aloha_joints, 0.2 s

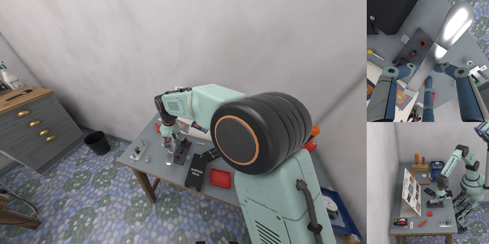R joints -31 27 82 -7 62 -51, 469 272 109, 2 -1 -100, 10 99 -1, 30, tips 0 -27 147, 18 12 145, -17 11 145. Torso joints 211. Base. Camera 60 210 617, 75 0 -66, 0 -100 0
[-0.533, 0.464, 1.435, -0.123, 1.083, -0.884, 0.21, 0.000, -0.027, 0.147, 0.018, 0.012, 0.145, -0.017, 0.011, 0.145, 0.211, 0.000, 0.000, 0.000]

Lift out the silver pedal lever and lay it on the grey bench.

[-0.568, 0.498, 1.379, -0.123, 1.095, -1.010, 0.10, 0.000, -0.014, 0.142, 0.016, 0.003, 0.143, -0.016, 0.002, 0.143, 0.211, 0.000, 0.000, 0.000]
